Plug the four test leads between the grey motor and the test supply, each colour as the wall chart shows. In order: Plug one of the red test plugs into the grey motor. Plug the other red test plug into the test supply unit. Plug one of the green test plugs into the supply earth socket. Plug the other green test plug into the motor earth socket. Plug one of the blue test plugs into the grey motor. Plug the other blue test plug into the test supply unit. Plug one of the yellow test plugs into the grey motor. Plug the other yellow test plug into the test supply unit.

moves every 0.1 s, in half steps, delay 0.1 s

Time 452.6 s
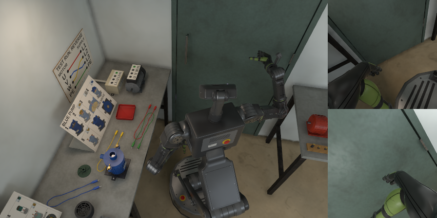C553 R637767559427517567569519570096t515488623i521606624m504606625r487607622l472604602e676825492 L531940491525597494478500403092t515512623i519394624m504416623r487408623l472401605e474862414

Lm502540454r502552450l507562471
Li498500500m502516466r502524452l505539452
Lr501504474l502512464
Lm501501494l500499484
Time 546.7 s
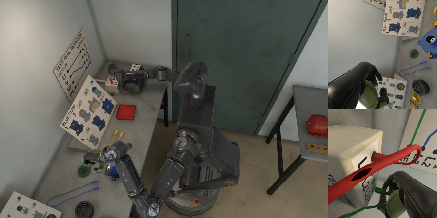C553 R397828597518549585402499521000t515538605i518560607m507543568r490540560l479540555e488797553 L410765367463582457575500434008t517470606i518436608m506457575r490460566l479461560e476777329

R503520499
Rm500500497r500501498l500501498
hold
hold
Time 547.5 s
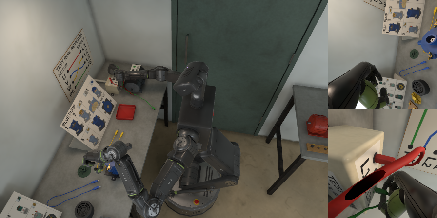C553 R397830597518550585402499521000t515538604i518559606m507544563r490541557l478542551e488798553 L410765367463582457575500434008t517470606i518436608m506457575r490460566l479461560e476777330

hold
hold
hold
R504514500499500497500
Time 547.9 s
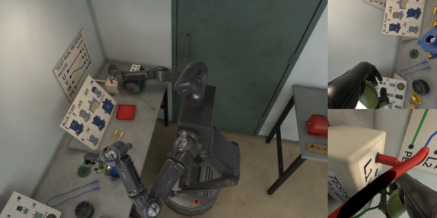C553 R397830597518550585402498521000t515539604i519559607m507545562r490543556l478542551e488798553 L410765367463582457575500434008t517470606i518436608m506457575r490460566l479461560e475777330

R507504503501500498500t504512493i502487493
R507504503t501504498i500495498
Rt499499500i499500500
R506506501t498497501i498503500
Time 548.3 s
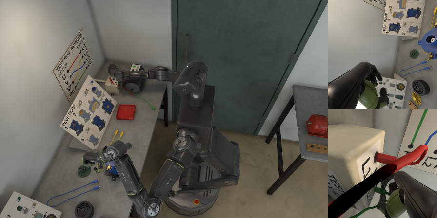C553 R397830597518549585402498521000t515537604i520560607m507545562r490543556l478542551e488798554 L409765367463582457575499434008t517470606i518436608m506457575r490460566l479461560e476777329

R505504503t499496500i499504500
hold
Ri499502500
Rt501498500m500499503r500499502l500499501
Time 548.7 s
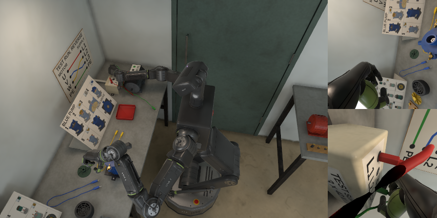C553 R397830598518549585402499521006t514534604i519564607m507545562r490543556l478542551e489798554 L410765368463582457575499434008t517470606i518436608m506457575r490460566l479461560e476776329

Rt502497501i499501500m500499506r500497503l501497503
Rt502496502r500499505l501498505
R502496496i499501501m499500507r500499504l500499503
R497494477t501498501m499500508l500500502
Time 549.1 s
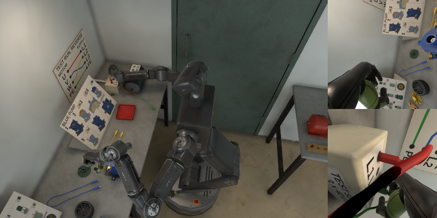C553 R398830597518549585402499521009t516530606i518565607m506544569r490541561l479539555e489798554 L410765367463582457575499434008t517470606i518436608m506457575r490460566l479461560e476776329

R493484457497500501500m499500509r500500502l500501503
R493454448490498502500m500500504r500500502
R498422448483496503500m501500500r500500502l500500503e498472514
R507406452478494505500m500500498r500500502
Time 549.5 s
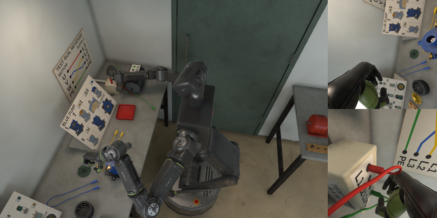C553 R396821587516555582402499520010t517529606i518565608m506544576r490541563l478540558e488796554 L409765367463582457575499434008t517470606i518436608m506457575r490460566l479461560e476777329

R515404454473494505500r500500502
R520406452470492504500r500500502l501500501
R526410448468490503500
R536418446466490502500
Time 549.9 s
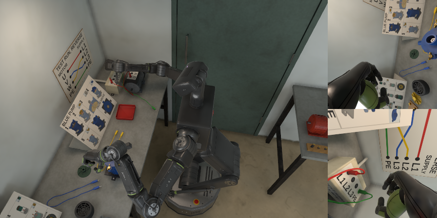C553 R400801575509572569401499513010t517529606i518565608m506543574r490541566l479539560e489790559 L410765368463582457575499434008t517470606i518436608m506457575r490460566l479461560e476777329

R548428445465488499500
R556444446465486499500
R559460448463486498500
R565476451464486497500
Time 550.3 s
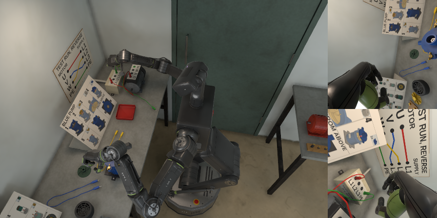C553 R411790563502587549400501503010t517529606i518565608m506543574r490541566l479539560e492788562 L410765367463582457575499434008t517470606i518436608m506457575r490460566l479461560e476777329

R568490452465484495500e532506521
R572504454466482493500e537518519
R576514456466482493500e550518525
R575528457466482493500e563516531
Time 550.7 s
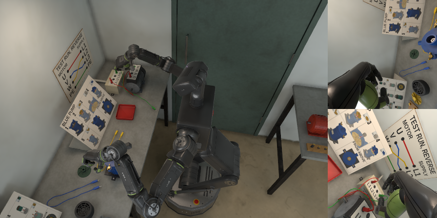C553 R426791551501596527401504488010t517529606i518565608m506543574r490541566l479539560e501791567 L410765368463582457575499434008t517470606i518436608m506457575r490460566l479461560e476776329

R576538460467482491500e569524527
R576550460467480491500
R572556463468478492500
R571564467469478490500
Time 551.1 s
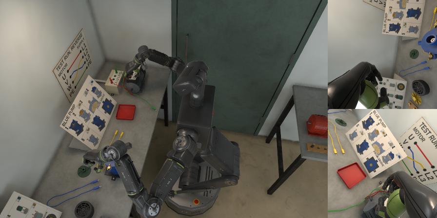C553 R442801542504600504404505472010t517529606i518565608m506543574r490541566l479539560e517797572 L410765368463582457575499434008t517470606i518436608m506457575r490460566l479461560e476776329

R568570467470478488500
R565576468472478489500
R562578471472478489500e569542488
R557582471475478488500e560544479
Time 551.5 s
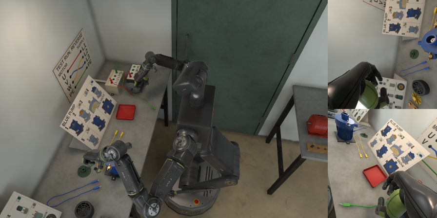C553 R457818534513598484411505455010t517529606i518565608m506543574r490541566l479539560e534806571 L410765368463582457575500434008t517470606i518436608m506457575r490460566l479461560e476777329

R552586473475478488500
R548588473475476488500
R544590476476476489500
R536580479480480491500
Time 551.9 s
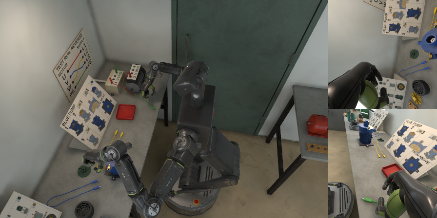C553 R468837528525592470421502439010t517529606i518565608m506543574r490541566l479539560e544814566 L410765368463582457575499434008t517470606i518436608m506457575r490460566l479461560e476776329

R528568482482482492500
R521554488487486494500
R515538491491490496500
R507518494
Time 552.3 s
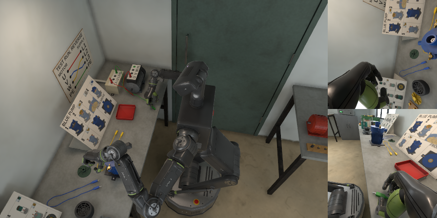C553 R473849524533587463428498431010t517529606i518565608m506543574r490541566l479539560e546819562 L410765368463582457575499434008t517470606i518436608m506457575r490460566l479461560e476776329

hold
R502498501
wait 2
R498502499
R495504496
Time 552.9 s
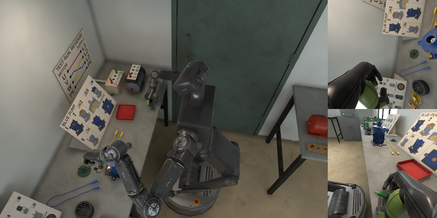C553 R473850524534587463428498431010t517529606i518565608m506543574r490541566l479539560e546819561 L410765368463582457575499434008t517470606i518436608m506457575r490460566l479461560e476776329

R494506495500498500500
R494506495
R495506496500498500500
R495508496
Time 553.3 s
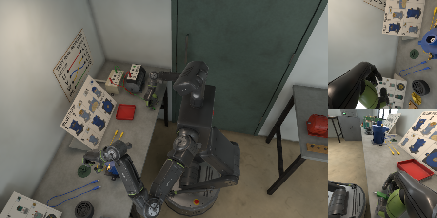C553 R472851523534586463429498430010t517529606i518565608m506543574r490541566l479539560e544820561 L410765368463582457575499434008t517470606i518436608m506457575r490460566l479461560e476776329

R497508497
R500508500
R504508502
R504508500
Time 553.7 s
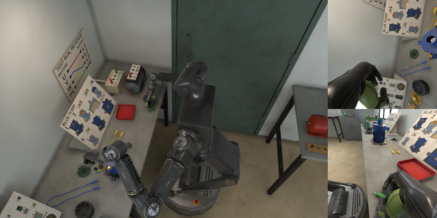C553 R471854523534587463429498430010t517529606i518565608m506543574r490541566l479539560e544821560 L410765368463582457575499434008t517470606i518436608m506457575r490460566l479461560e476776329

R502508501
R502508501
R502508501
R502508501
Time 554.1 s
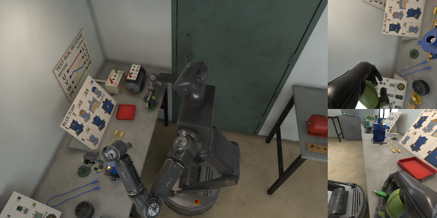C553 R471856523534586463429498430010t517529606i518565608m506543574r490541566l479539560e544822559 L410765368463582457575499434008t517470606i518436608m506457575r490460566l479461560e476776329

R502508501
R503508499
R501508498
R502498501t500503500i500497500
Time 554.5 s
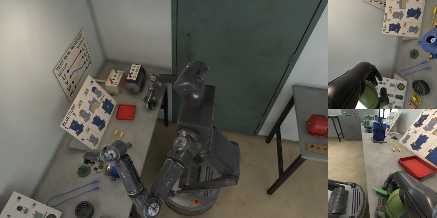C553 R471857523534586463429498430010t517529606i518565608m506543574r490541566l479539560e544822559 L410765368463582457575499434008t517470606i518436608m506457575r490460566l479461560e476776329

R503498499t500504499i500496498m500500499l500500499
Rt501508497i501492496m500500497r500500497l500500497
R500498500t502511495i502490495
Rt501509497m501500497r500500497l501500497
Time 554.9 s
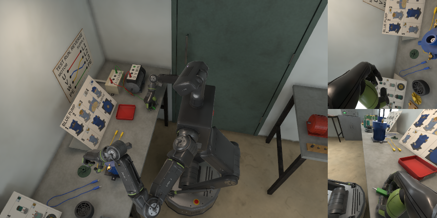C553 R471858523534586463429499430002t518535604i518560606m506543572r490541564l479539558e544822559 L410765368463582457575499434008t517470606i518436608m506457575r490460566l479461560e476776329

Ri501493497m501500497r500500497l501501498
Rt499495502i499502502m500500499r500500499l501500500
Rt500502499i500496499m500500503r500500503l500500502
R501498498t501509495i502490495m500500501r500500501l500500501
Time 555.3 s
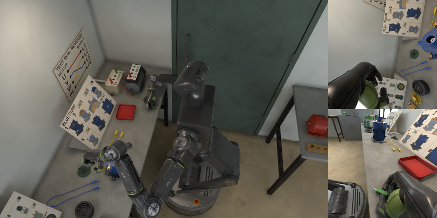C553 R471857523534586463429498430002t518534606i518560607m506543570r490540562l479540556e544822559 L410765368463582457575499434008t517470606i518436608m506457575r490460566l479461560e476776329

Rt502516491i503485491m500500497r500501498l500500498
Rm500500497r500500497
Rt502517490i503483490m500500497r500500497
Rm500500497r500500497l500501498
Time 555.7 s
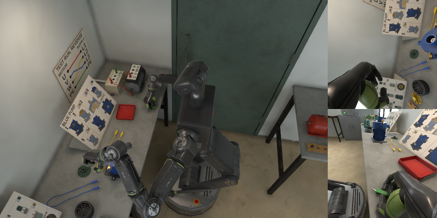C553 R471857522534586463429498430000t518536605i520559607m507543568r490541561l479540555e544822559 L410765368463582457575499434008t517470606i518436608m506457575r490460566l479461560e476776329

Rt502518489i503482489l500501498
Rm500500497r500501497l500501498
Rt502519488m500501498l500501498
Ri504482488m500501498
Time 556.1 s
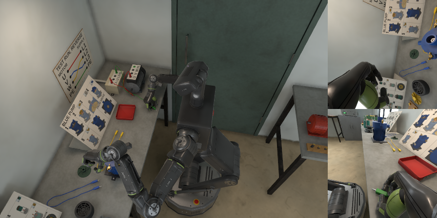C553 R471857522534587463429498430000t518536606i518559607m507543565r490541558l478541553e544822559 L410765368463582457575499434008t517470606i518436608m506457575r490460566l479461560e476776329

R502494501r499501499l500501499
R502486501
R502476501
R500468500
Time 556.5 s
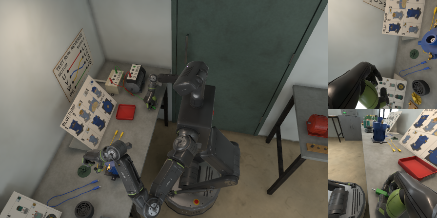C553 R471855522534586463429498430001t518536606i518559608m507544563r490542556l478542551e544821560 L410765368463582457575499434008t517470606i518436608m506457575r490460566l479461560e476776329

R500462500
R502456501
R502466501
hold
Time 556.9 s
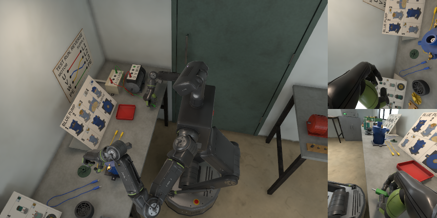C553 R471847523534587464429499430001t518536606i518559608m507544563r490542556l478542551e543819562 L410765368463582457575499434008t517470606i518436608m506457575r490460566l479461560e476776329

hold
R500496500
R490482493500500504500
R475466486502500510500
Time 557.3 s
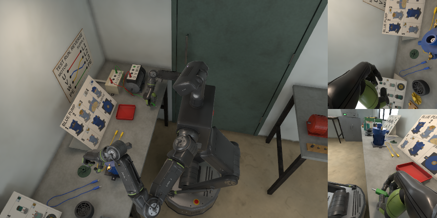C553 R471846522534587464429498430001t518536606i518559608m507544563r490542556l478542551e542819562 L410765368463582457575499434008t517470606i518436608m506457575r490460566l479461560e476776329

R453454478504498520500
R436446472507498528500
R427442473508500530500
R426440479507500532500
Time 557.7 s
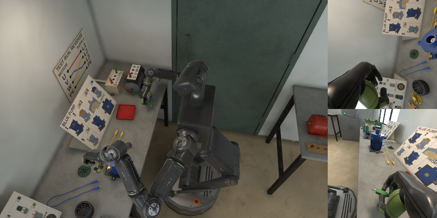C553 R458836518520592468431490429001t518536606i518559608m507544563r490542556l478542551e531819561 L410765368463582457575499434008t517470606i518436608m506457575r490460566l479461560e476776329

R429438487509500533500
R429436496509502533500
R431436506511504534500
R432436513511504534500
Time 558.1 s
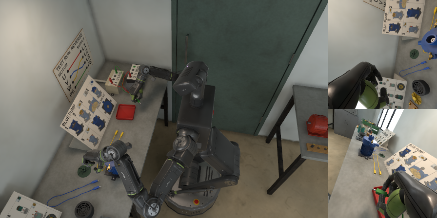C553 R441823516497597474434478428001t518536606i518559608m507544563r490542556l478542551e519817560 L410765368463582457575499434008t517470606i518436608m506457575r490460566l479461560e476776329

R436434523512504532500
R438434533514506533500
R445436543516508532500
R451440550517508530500
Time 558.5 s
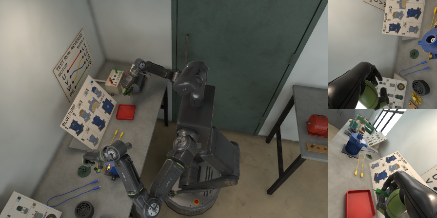C553 R425809522472595484438470428001t518536606i518559608m507544563r490542556l478542551e511812560 L410765368463582457575499434008t517470606i518436608m506457575r490460566l479461560e476776329

R455442559516508527500
R458444567517508525500
R466448573520510524500e488478508
R473450578521510525500
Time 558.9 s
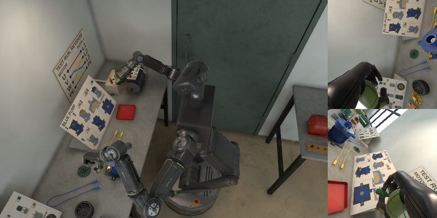C553 R414796536453588499440467427001t518536606i518559608m507544563r490542556l478542551e507806562 L410765368463582457575499434008t517470606i518436608m506457575r490460566l479461560e476776329

R480456581522510523500
R487460586522512519500
R496466589523514517500
R504474592526514516500
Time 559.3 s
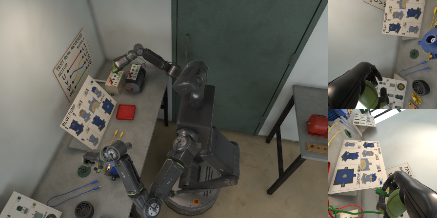C553 R409787555441578517439470427001t518536606i518559608m507544563r490542556l478542551e509802566 L410765368463582457575499434008t517470606i518436608m506457575r490460566l479461560e476776329

R513482592529514513500
R522488592530514512500
R530500587532514508500
R542510581532516506500
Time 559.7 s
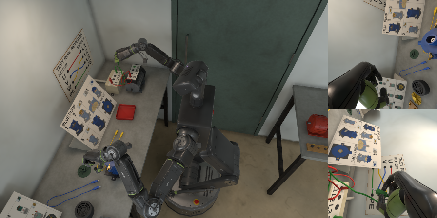C553 R412783576436566540433479428001t518536606i518559608m507544563r490542556l478542551e517799571 L410765368463582457575499434008t517470606i518436608m506457575r490460566l479461560e476776329

R551520570533516504500e566510515
R557528562532514502500e571514509
R556534546529512500500
R552534531522510499500
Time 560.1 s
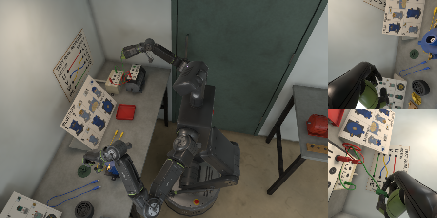C553 R423788592440552561426494433001t518536606i518559608m507544563r490542556l478542551e533802573 L410765368463582457575499434008t517470606i518436608m506457575r490460566l479461560e476776329

R541528517517508497500
R531520510512506497500
R517510506507504499500
hold
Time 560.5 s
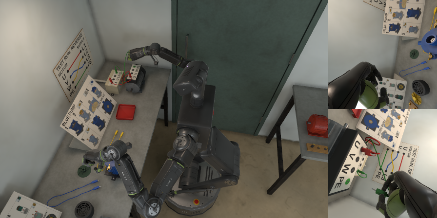C553 R431794596444545570423503437001t518536606i518559608m507544563r490542556l478542551e541804572 L410765368463582457575499434008t517470606i518436608m506457575r490460566l479461560e476776329

hold
hold
hold
hold
R503510499499500502500
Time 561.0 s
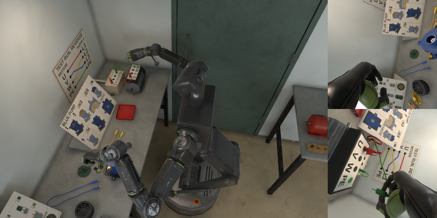C553 R431794596445545570422503437001t518536606i518559608m507544563r490542556l478542551e541804572 L410765368463582457575499434008t517470606i518436608m506457575r490460566l479461560e476776329

R504524500500500504500
R507536499498500508500
R507542499498500508500
R506540501499502506500
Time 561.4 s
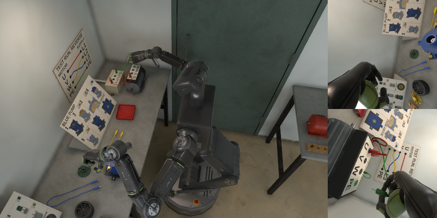C553 R432802596443543570422499437001t518536606i518559608m507544563r490542556l478542551e544810569 L410765368463582457575499434008t517470606i518436608m506457575r490460566l479461560e476776329

R504534500
R503524499
R503516499
R501508498
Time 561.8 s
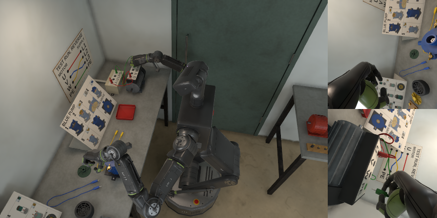C553 R432808596443542570422498438001t518536606i518559608m507544563r490542556l478542551e546813566 L410765368463582457575499434008t517470606i518436608m506457575r490460566l479461560e476776329

hold
R502498501
hold
hold
R503502499
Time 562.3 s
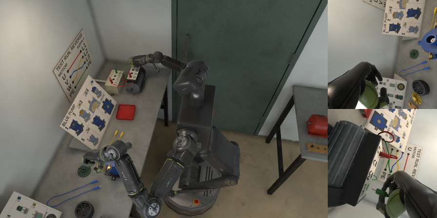C553 R432808596443543570422498438001t518536606i518559608m507544563r490542556l478542551e546813566 L410765368463582457575499434008t517470606i518436608m506457575r490460566l479461560e476776329

R503506499
R502510501
R502510501501498503500
R501508498
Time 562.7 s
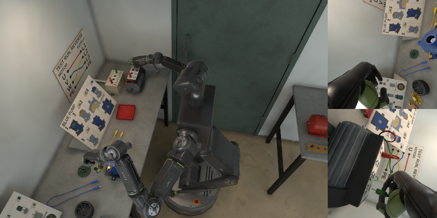C553 R432811596442542570422497437001t518536606i518559608m507544563r490542556l478542551e547814566 L410765368463582457575499434008t517470606i518436608m506457575r490460566l479461560e476776329

R503504499500500500500
R503504499
R501504498
R500504500
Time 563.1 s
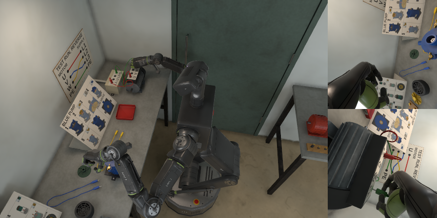C553 R432812596442542570422497437001t518536606i518559608m507544563r490542556l478542551e547814565 L410765368463582457575499434008t517470606i518436608m506457575r490460566l479461560e476776329

R502504501
R503506499
R503508499
Re498508495
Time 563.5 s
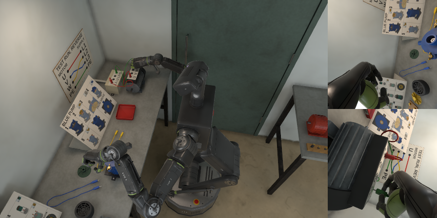C553 R432813596442541570422497437001t518536606i518559608m507544563r490542556l478542551e547815565 L410765368463582457575500434008t517470606i518436608m506457575r490460566l479461560e476776329

hold
hold
hold
R502510501
